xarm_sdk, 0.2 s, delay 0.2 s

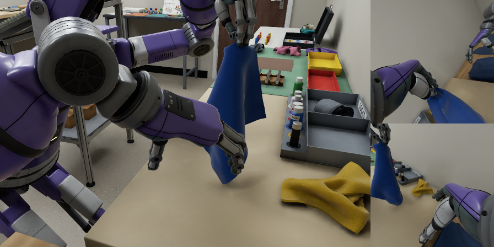R 513 -214 213, -7 34 -94, 90 42 9, 96, tips 15 -10 124, 21 104 125, 4 104 125, -13 105 122. L 518 84 329, 34 -24 -91, -75 52 -42, 0, tips 13 -38 125, 24 -51 126, 6 -51 126, -10 -43 55. Base. Camera 629 -566 455, -30 84 -45, 94 34 0
right.set_servo_cartesian([512.9, -213.5, 213.4, 174.5, -19.7, 116.9])
right.set_gripper_position(850)
right.move_thumb(14.8, -10.5, 123.5)
right.move_index(21.0, 103.8, 124.9)
right.move_middle(3.7, 104.5, 125.0)
right.move_ring(-12.8, 104.6, 121.6)
left.set_servo_cartesian([518.5, 83.5, 329.1, -155.3, -0.3, -124.7])
left.set_gripper_position(0)
left.move_thumb(13.2, -37.9, 124.7)
left.move_index(23.8, -51.0, 125.7)
left.move_middle(6.3, -50.7, 126.0)
left.move_ring(-10.1, -43.1, 55.5)
base.move(0.0, 0.0, 0.0)

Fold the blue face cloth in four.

right.move_thumb(14.8, -10.0, 123.5)
right.move_index(20.9, 103.8, 125.1)
right.move_middle(3.8, 104.6, 124.9)
right.move_ring(-12.7, 104.8, 121.5)
left.set_servo_cartesian([518.4, 83.5, 329.2, -155.3, -0.3, -124.7])
left.move_thumb(18.6, -69.2, 110.2)
left.move_index(19.5, -35.9, 118.7)
left.move_middle(4.6, -35.4, 117.1)
left.move_ring(-10.1, -42.4, 56.0)
base.move(0.0, 0.2, 0.0)
